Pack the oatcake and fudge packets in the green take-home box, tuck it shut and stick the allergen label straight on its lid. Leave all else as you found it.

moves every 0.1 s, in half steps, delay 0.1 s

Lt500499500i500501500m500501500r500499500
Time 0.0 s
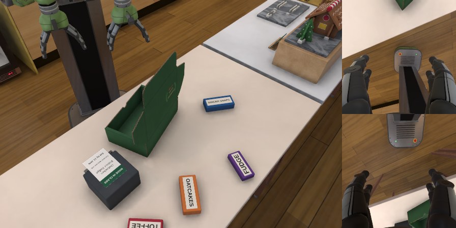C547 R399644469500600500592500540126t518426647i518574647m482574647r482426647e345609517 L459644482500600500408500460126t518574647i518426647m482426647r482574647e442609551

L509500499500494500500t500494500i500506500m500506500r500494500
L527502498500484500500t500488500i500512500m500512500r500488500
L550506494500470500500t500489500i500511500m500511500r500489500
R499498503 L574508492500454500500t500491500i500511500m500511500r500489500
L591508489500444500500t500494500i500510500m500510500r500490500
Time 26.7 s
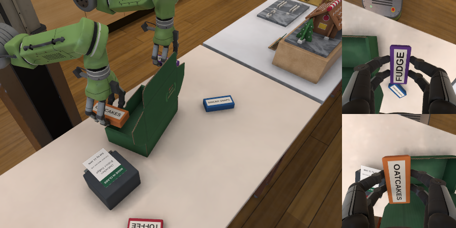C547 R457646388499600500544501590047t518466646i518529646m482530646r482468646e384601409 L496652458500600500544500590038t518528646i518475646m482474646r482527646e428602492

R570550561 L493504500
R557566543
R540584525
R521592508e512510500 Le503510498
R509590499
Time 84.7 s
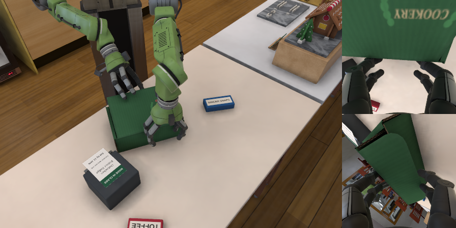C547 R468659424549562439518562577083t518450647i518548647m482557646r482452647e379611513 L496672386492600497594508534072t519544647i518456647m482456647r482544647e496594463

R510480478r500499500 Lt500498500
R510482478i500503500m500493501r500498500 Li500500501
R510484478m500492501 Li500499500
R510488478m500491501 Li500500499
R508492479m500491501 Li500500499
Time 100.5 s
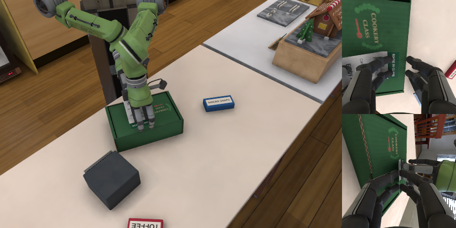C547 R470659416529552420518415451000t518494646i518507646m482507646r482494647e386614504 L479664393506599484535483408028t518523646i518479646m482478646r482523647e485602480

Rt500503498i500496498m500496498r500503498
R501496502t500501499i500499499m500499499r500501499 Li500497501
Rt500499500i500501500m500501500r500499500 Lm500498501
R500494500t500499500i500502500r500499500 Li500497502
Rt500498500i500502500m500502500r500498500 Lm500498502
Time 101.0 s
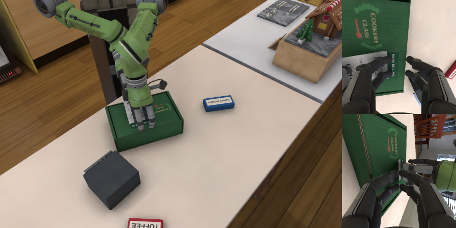C547 R470659415530552420518415451000t518493646i518508646m482508646r482493647e386614504 L479664393506599484535483408029t518523646i518478646m482478646r482523647e485601480

Rt500497500i500503500m500503500r500497500 Li500497502
Rt500494500i500506500m500506500r500493500 Lm500497502
Rt500488500i500510500m500510500r500487500 Li500496502
Rt500488499i500508500r500487499
Rt500491499r500490499
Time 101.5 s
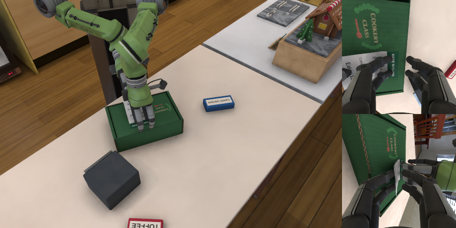C547 R470658415530552420518414451018t518482647i518516646m482515646r482483647e386614504 L479664393506599484535483408029t518523646i518478647m482478647r482523647e485601480

hold
Rt500500499i500496499m500496499r500502499
R499498503t500513496i500482493m500481493r500520493 Li500496501m500497501
R499496503t500525491i500467483m500467483r500536484
Rt500529486i500464476m500464476r500540476
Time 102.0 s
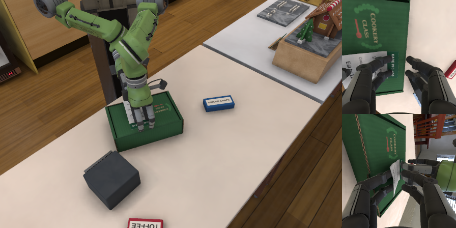C547 R470658415530552420518414451008t518484644i518508643m482508643r482485644e386614504 L479664393505599484535483408030t518523646i518477647m482477647r482523647e485601480

Rt500515493i500482490m500481489r500524487
Rt500507497i500491496m500490495r500515493
Rt500500501i500500501m500499500r500505498 Lm500500501
R498496504500498500500t500495502i500506503m500505502r500499501
R498496504503488494500t500493502i500508503m500507503r500496502
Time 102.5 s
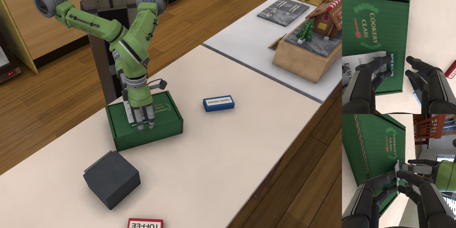C547 R470658415530552420518415451000t518489643i518502641m482503641r482490643e386614504 L479664393505599484535483408031t518523646i518476647m482476647r482523647e485601480

R495496503506478487500t500493502i500509504m500507503r500494502 Li500498501m500500501
R493492504507472484500t501495501i500508503m500508503r500493502
R492486507504472484500i500506502m500506502r500493502 Lm500500501
R492478514502480487500t501500499i500505501m500505502r500493502
R491472524502488492500t501501499i500504501m500504501 Lm500500501
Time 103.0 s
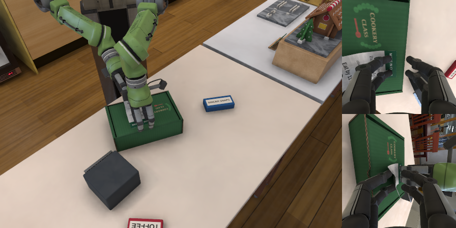C547 R469656416552550431518414451021t518477647i518514645m482514645r482483645e381611512 L479664393505599484535483408031t518523646i518476646m482477647r482523647e485601479

R491470528t501505498i500501500m500501500r500497501 Lm500499501
R489466529t501509497i500494498m500494498r500504499 Li500499502
R486466531497502499500t500511496i500488496m500488496r500510497 Li500498502
R480468530492508502500t500503499i500493498m500493498r500508498 Lm500497501
R470478529486516504500t500499501i500500501m500500501r500501500 Lm500496501
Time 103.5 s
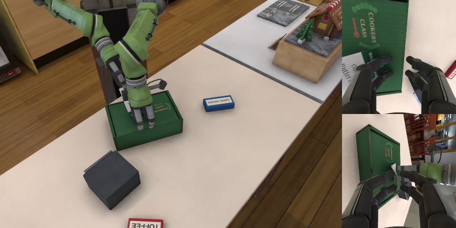C547 R466648423553549431517414452006t518486644i518508643m482508643r482487644e376609516 L479664393506599484535483408029t518523646i518478646m482479647r482523647e485601480

R463484524480522505500t500498502r500497502 L502506503
R462488522477524504500 L502494503i500496502m500495501
R467486519479524503500t500501500r500499501 L500482507503500501500
R474488515483518503500t500501500i500500501 L493474527506500503500m500498500
R484492512489512502500i500501501m500501501 L482476552512502505500i500501499m500501499
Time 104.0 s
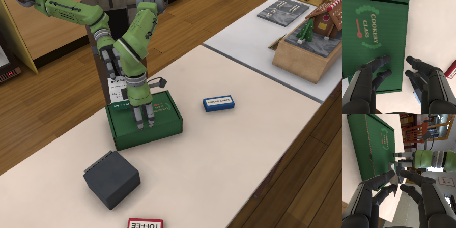C547 R455644428535537414513407465009t518485645i518510645m482509645r482486646e363608512 L478661395505599486535485407032t518523646i518475648m482475647r482523647e485601481

R492496510494506501500t500499501i500501501 L473488573515500505500i500502498m500502499
Rm500501501r500499501 L472500579515500505500
Ri500501501 L480518558512500505500
R501500502500502500500m500501500 L490530531
Ri500501500 L495532512
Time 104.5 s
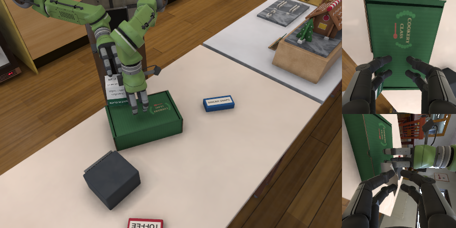C547 R454643430533535412512406468011t518484646i518511646m482511646r482485647e362608511 L473662410501600496535496406030t518523646i518477646m482476647r482523647e485604488

L499526505503500501500
L501514502
hold
R500500500
hold
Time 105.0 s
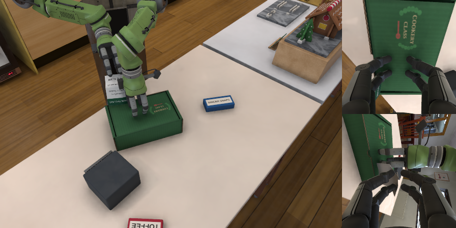C547 R454643430532535412512406467012t518484646i518512646m482511646r482485647e363608511 L472665411501600497535497406030t518523646i518477646m482476646r482523646e485605489

L502508503i500501501m500501501
L502494503
Rt500499500r500499500 L505472504
Rt500498500i500502500m500502500r500498500 L516442507
Rt500497500i500503500m500503500r500497500 L531422514
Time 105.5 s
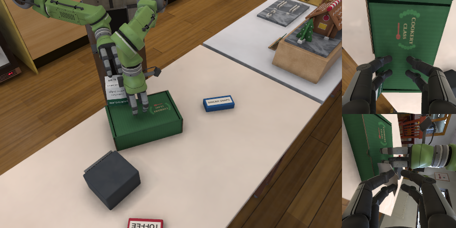C547 R454643429532535412512406467012t518483646i518512646m482511646r482485647e363608511 L473662411501600497535497406030t518523646i518477647m482477647r482523647e485604489

Rt500497500i500504500m500504500r500497500 L551418524
Rt500494500i500508500m500508500r500493500 L567422528m500500499
Rt500488500i500513501m500513501r500487500 L574430528
Rt500481500i500517501m500517501r500480499 L569436527i500499500
Rt500476499i500519501m500519501r500476499 L554450522
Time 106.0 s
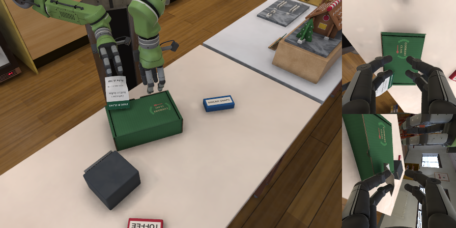C547 R454643429532535412512406467034t518472647i518523646m482522646r482474647e363608511 L488642417500600497535497406029t518523646i518478647m482478646r482523647e490599493

Rt500480498i500514500m500515500r500479498 L536468514
Rt500486498r500485498 L517484509
Rt500494499 L505492504
Rt500508501i500489498m500488498r500510500
Rt500512501r500515501
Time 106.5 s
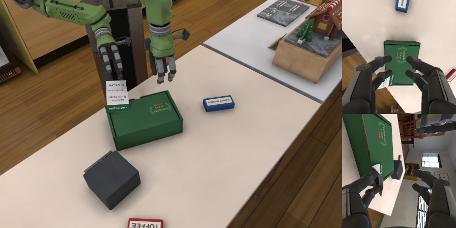C547 R454643429532535412512406467074t518448645i518539647m482539646r482450645e363608511 L495635419501600497535497406030t518523646i518477647m482477646r482523647e492596495

R501498502t500510501m500490499r500514501
R502484503497502499500t500508501i500493500m500494500r500510501
R504468502496504498500t500507500i500494500m500494500r500508500
R510456501495508499500t500507500i500494500m500494500r500507500
R520454498492514498500t500507499i500493499m500493499r500507499
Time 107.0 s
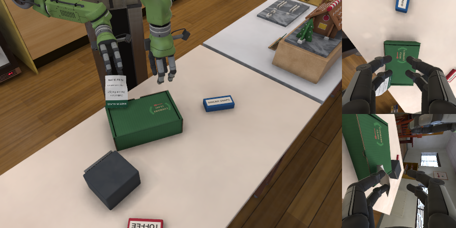C547 R455639429531533411510406469044t518464646i518524645m482524645r482468646e363608510 L495635419501600497535497406030t518523646i518477647m482477646r482523647e492596495

R533464497492518498500t500507499i500492499m500492499r500508499
R541478495492522498500t500506499 L501500502
R536486495495520499500t500503500i500497500m500497500r500503500
R527490498496514500500i500499501m500500501r500500501
R514494501497508499500i500500501
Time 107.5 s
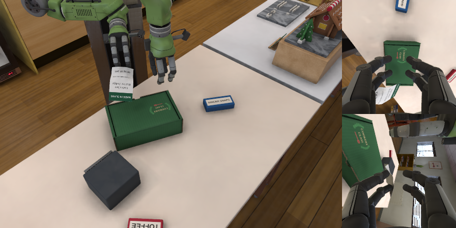C547 R463631427516527405504404474027t518473645i518516644m482516644r482476645e376612503 L495636419501600497535497406030t518523646i518477647m482477646r482523647e492596495

Rt500500501i500501501m500501501r500499501
hold
hold
Ri500501501m500501501r500499500
hold
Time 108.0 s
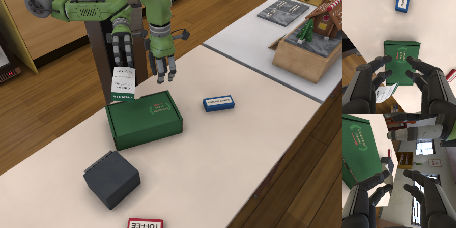C547 R464631427514526404503403474028t518473646i518517646m482518646r482475646e379613502 L495636419501600497535497406030t518523646i518477647m482477646r482523647e492596495

Rt500499500i500501500
R499500503i500501500
R499500503
hold
hold
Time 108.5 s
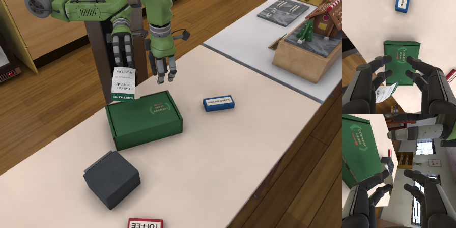C547 R464631427514526404503403474031t518472646i518518646m482518646r482474646e379613502 L495636419501600497535497406030t518523646i518477647m482477646r482523647e492596495

R504504495500494500500 L499506487497500499500
R508508486501488502500 L500512468
R511514475503482501500t500499500i500501500m500501500r500499500 L500522444496502498500
R516520468503476501500t500498500i500502500m500502500r500498500 L499530427494502497500
R517522465503474501500t500498500i500502500m500503500r500497500 L497532419492500498500
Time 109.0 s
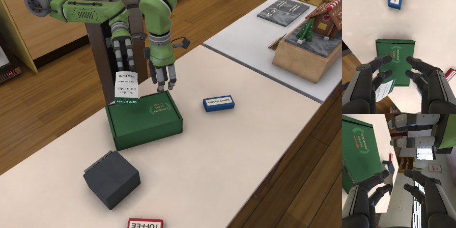C547 R466634423523527407507404474032t518471646i518519646m482519646r482474646e378613503 L495639411502600496534495406030t518523646i518477647m482477646r482523647e492596489

R518522464503472501500t500498500i500502500m500502500r500498500 L498532420492500498500
R518522464503470501500 L497524439492500498500
R518520467502472499500 L498514462
R514514476502478499500 L502506483495500499500
R510508485500486500500
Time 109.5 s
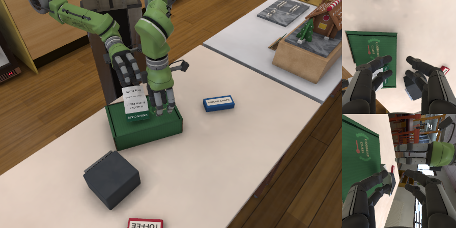C547 R471640413545529415514404474036t518469646i518521646m482521646r482472646e379613509 L494646394504600491534491407030t518523646i518477647m482477646r482523647e491595476

R503502494500492500500
L499498503
hold
hold
hold
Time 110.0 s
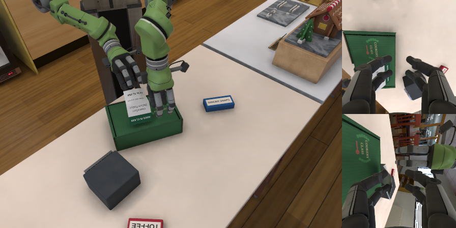C547 R472640411549530418515404474036t518469646i518521646m482521646r482472646e381612510 L494646394504599490534489407030t518523646i518477647m482477646r482523647e491596476

R500504500501500497500r500499500
R501508497501500495500
R500512496502500492500
R500514496504500491500
R498518501503500494500
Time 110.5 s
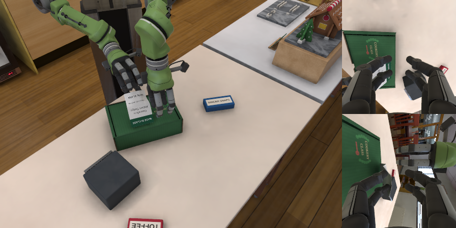C547 R472643410550528418511404473036t518469646i518521646m482521646r482471646e382613510 L494646394504599490534489407030t518523646i518477647m482477646r482523647e491596476

R496522509 L498498501
R496526514502500499500r500501500 L485502497
R495528515 L469508495
R495526515 L454514492
R496526514 L448518491
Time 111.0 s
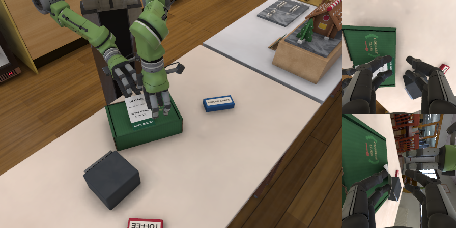C547 R471649412551529419508405471036t518469646i518521646m482521646r482471646e381614511 L490648392504599490534489407030t518523646i518477647m482477646r482523647e490596475

R495524512 L452524493501502502500
R496522509 L465530500
R500512507 L476530502501500502500
L487528505
L494516506
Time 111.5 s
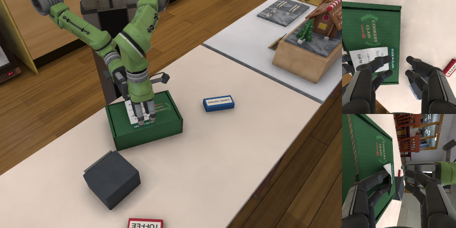C547 R471654414551529419508405471036t518469646i518521646m482521646r482472646e380615511 L480655391503600492534491406030t518523646i518477647m482477646r482523647e486596473

L498504504500500500500
hold
hold
Rt500501500 L500512504
L500526507497500499500
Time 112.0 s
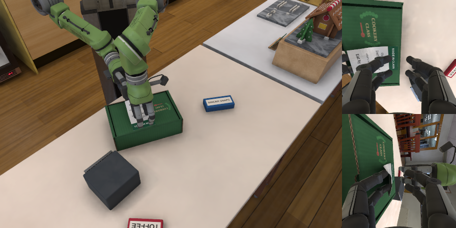C547 R471654414551529419508405471036t518469646i518521646m482521646r482472646e380615511 L479657391503600492534491406030t518523646i518477647m482477646r482523647e486597473

L498534508
L498532508
L500526504
L501520502
Rt500500499 L501514502
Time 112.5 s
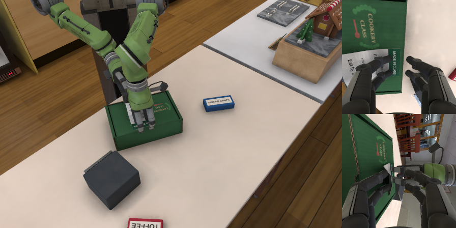C547 R471654415551529419508405471036t518469647i518521646m482521646r482471646e380615511 L479664392504599491534490406031t518523646i518476646m482477646r482523647e485599475

R499500503501498502500 Li500501500
R498502504503490501500r500500499 Lm500499501
R497502506503480501500t500501500
R496498509500480500500 Li500501501
R495496512499482498500t501502500
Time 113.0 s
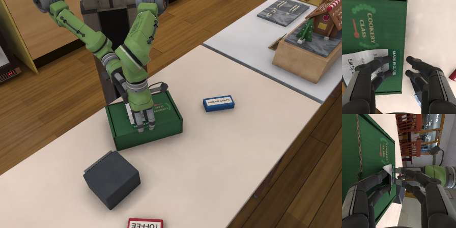C547 R471655415558530424512405471038t518467647i518521646m482521646r482471646e380614512 L479664392503600491534491406031t518523646i518476646m482477646r482523647e485599474

R495496515500484500500t501503499r500501500 Li500501502m500499502
R492494518500486500500
R492492521500486500500t500502500 L500512504
R489492525500488500500t500502500r500506498e511430496 Li500502501m500500501e500508504
R487492526t500503500
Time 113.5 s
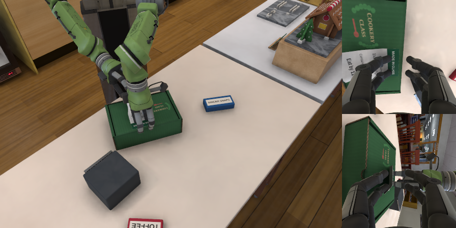C547 R470654419568529433515404474034t519471646i518521646m482521646r482467648e385597512 L479664392503600491534491406031t518523646i518476647m482475647r482523647e485599474

R487494526503496501500t500502500r500507498
R488494528r500506498
R493494520500500500500i500504500m500504500r500502500
R498498508i500507500m500507500r500499501 Li500497501
hold
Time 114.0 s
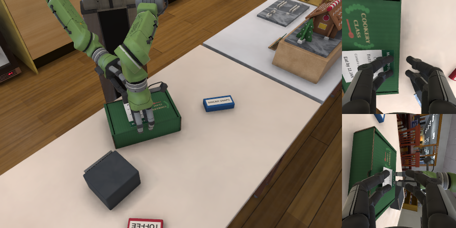C547 R467652424569529434515405474034t519473646i518523646m482523647r482474646e382594515 L479664392503600491534490406026t518523646i518481646m482480646r482523647e485599474

Li500495501m500496502
hold
Li500494502m500495502
Li500494502
R502500499 Li500493502m500495502
hold
R503500501 Li500492502m500494502
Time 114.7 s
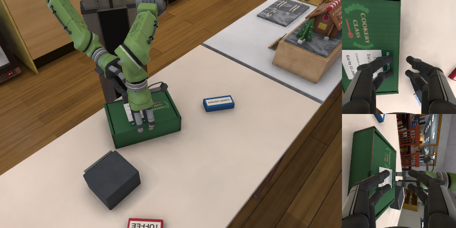C547 R467653424569529434515405474039t519473646i518528646m482528647r482472647e382594515 L479664392503599490534490406027t518523646i518480646m482479646r482523647e485599474

R503500501
Li500492502
R497498502t500495500i500504500m500504500r500495500 Li500491502m500494502
R486490508t500490500i500510500m500510500r500490500e491496517
R476482510500502500500t500488500i500511500m500511500r500488500e483506531 L502510508e500502507
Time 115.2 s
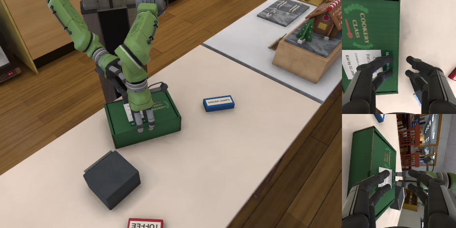C547 R467652424569529434515405474041t519472646i518529646m482529647r482472647e382594515 L479664392503599490534490406028t518523646i518479646m482478646r482523647e485599474

R462478499499508503500e481510539 L502500508i500491502e500498507
R455474490499512503500r500496500e486510540 L502488508e500496507
R451472484499516503500i500502500m500502500e492508537 L500482512e499500510
R454472481499518503500e495506531 L493480523500500500500i500502500m500501500
R457476479500516504500e500506523 L488486535503502501500i500506499m500504499
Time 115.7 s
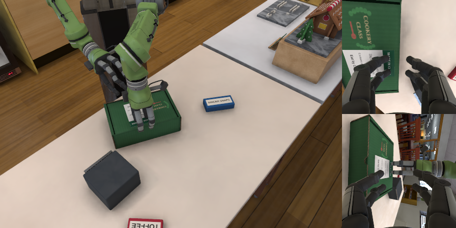C547 R457647422563531429515405473063t519460646i518539646m482539647r482461647e378595525 L479662393503600491534490406037t518523646i518470648m482473648r482523647e485599476

R456476477500516504500e505504520 L485488541504502502500i500506499
R446472471500522504500e508502521 L478492554505500501500i500504499m500503499
R433466465500526504500e510502522 L471498573508500502500
R427464462499528505500e517500520 L475512568508500502500
R427466462499528505500e520498514 L483526547
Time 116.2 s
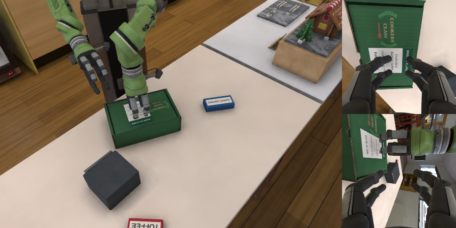C547 R443639414549533419514406470064t519460646i518540646m482540647r482461647e379596532 L474660406502600494533494406031t518523646i518476647m482477647r482523647e485603486

R440472468500524504500e517504509 L492532526504500502500e500508512
R456480477500518504500e512508505 L497530511e500504504
R473490486 L501520502e501504502
Li500501500
R496498498500502500500
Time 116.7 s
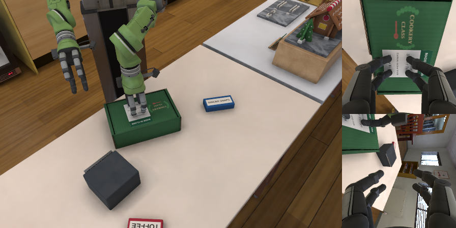C547 R429633407533534412512406468064t519460646i518540646m482540647r482461647e383597534 L471665413500600497533497406031t518523646i518476646m482477647r482523646e485605490

hold
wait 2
Lt501500500i500502500
L501508502
L501494502m500501500
L505472504r500499500
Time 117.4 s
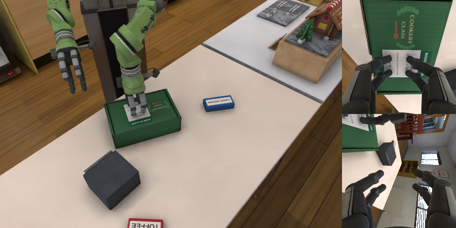C547 R428633407532534412511406468064t519460646i518540646m482540647r482461647e383597534 L471665413500600497533497406031t519523646i518476646m482477647r482523646e485605490

L517440506r500499500
L533420513t499500500i500499500
L554420524
L570424529
L574430528
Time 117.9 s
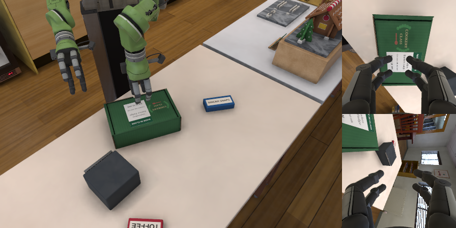C547 R428633407532534412511406468064t519460646i518540646m482540647r482461647e383597534 L478651415500600497533497406030t518523646i518477646m482477647r482523647e487602492

L568436525
L551452519
L532468511
L516484507
hold
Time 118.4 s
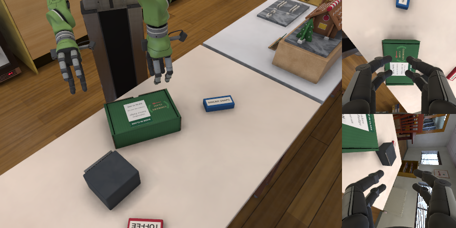C547 R428633407532534412511406468064t519460646i518540646m482540647r482461647e383597534 L493636420500600497533497406030t518523646i518477646m482477647r482523647e491596496

L501500502
hold
hold
hold
R500498504
hold
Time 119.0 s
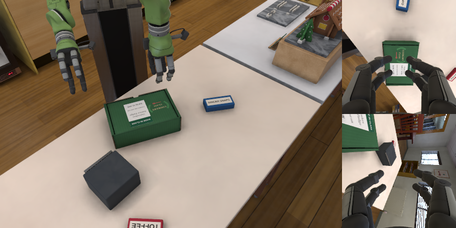C547 R428633407532534412511406468064t519460646i518540646m482540647r482461647e383597534 L494636420501600497533497406030t518523646i518477646m482477647r482523647e492596496

hold
hold
hold
hold
hold
